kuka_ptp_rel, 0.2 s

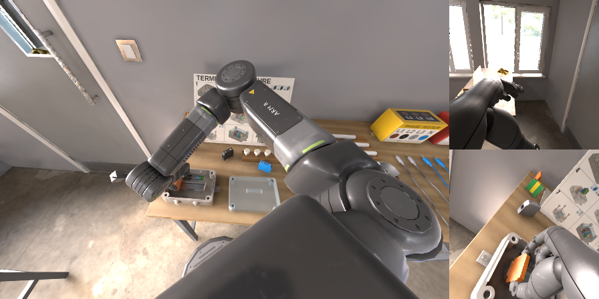R joints 94 10 -113 115 62 -99 145, 372 -33 53, 0 0 -100, 80 -60 0, 27, tips 15 18 124, 15 75 125, 6 45 62, -10 43 56, -22 42 51. L joints 76 122 -30 139 75 -71 102, 294 446 448, 74 -9 -66, -40 -86 -33, 96, tips 15 12 123, 21 -106 124, 4 -106 125, -13 -107 122, -28 -104 102. Torso joints 348. Base. Head -32 50. Camera 59 -38 554, 53 -34 -78, -54 -84 1

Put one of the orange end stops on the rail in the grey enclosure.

R: PTP_REL {A1 -0.38, A2 -0.41, A3 -0.10, A4 -0.34, A5 -0.20, A6 -0.02, A7 0.20}
R: GRIP(11.8)
